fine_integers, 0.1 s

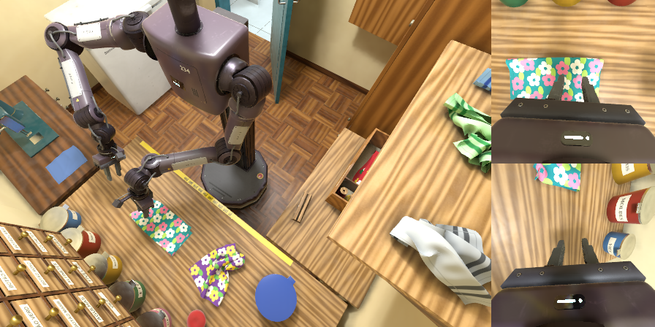R 513 -207 966, 51 15 -85, 86 1 51, 33. L 559 -4 931, 43 1 -90, -14 -99 -8, 34. Base. Camera 471 504 1879, -32 -26 -91, -57 82 -4
51318,-20686,96647,19204,20121,6850,3324,55902,-351,93074,-30081,2345,-6798,3364,0,0,0

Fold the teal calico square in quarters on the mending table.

51354,-21601,96627,19230,20122,6855,3324,56063,-1086,93026,-30155,1959,-6724,3363,-14,-6,-4
